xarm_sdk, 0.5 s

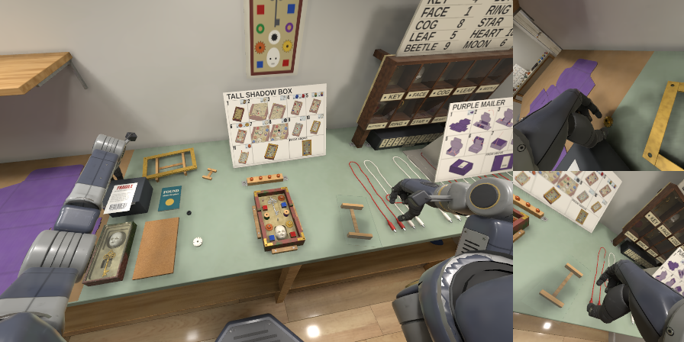R 341 -449 142, 0 0 -100, 98 -20 0, 24, tips 15 19 124, 15 74 125, 7 43 74, -10 40 66, -21 39 59. L 674 428 37, 1 1 -100, -43 -90 -1, 10, tips 15 -29 125, 15 -65 125, 7 -44 74, -10 -40 66, -21 -39 60. Base. Camera 112 -13 619, 67 -11 -74, -17 -99 0
right.set_servo_cartesian([340.6, -449.1, 142.4, 179.9, -0.1, 78.7])
right.set_gripper_position(213)
right.move_thumb(15.3, 19.4, 124.4)
right.move_index(15.1, 73.8, 125.2)
right.move_middle(6.6, 43.1, 73.7)
right.move_ring(-9.6, 40.0, 66.0)
right.move_little(-21.3, 38.8, 59.2)
left.set_servo_cartesian([673.6, 427.9, 37.1, -179.3, -0.1, -25.3])
left.set_gripper_position(92)
left.move_thumb(14.5, -28.7, 124.5)
left.move_index(15.4, -64.6, 125.5)
left.move_middle(6.6, -43.6, 74.0)
left.move_ring(-9.6, -40.1, 66.4)
left.move_little(-21.1, -39.5, 59.6)
base.move(0.0, 0.0, 0.0)

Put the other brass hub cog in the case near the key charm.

right.set_servo_cartesian([340.7, -449.2, 142.3, 179.9, -0.1, 78.7])
right.set_gripper_position(214)
right.move_thumb(15.2, 19.7, 124.3)
right.move_index(15.1, 73.1, 125.3)
right.move_middle(6.6, 43.1, 73.9)
right.move_ring(-9.6, 40.0, 66.2)
right.move_little(-21.1, 38.9, 59.3)
left.set_servo_cartesian([679.6, 432.9, 24.9, -179.3, 0.0, -17.6])
left.set_gripper_position(89)
left.move_thumb(14.7, -28.7, 124.5)
left.move_index(14.4, -64.3, 125.5)
left.move_middle(6.5, -43.2, 73.3)
left.move_ring(-9.7, -40.2, 66.4)
left.move_little(-20.9, -39.4, 59.7)
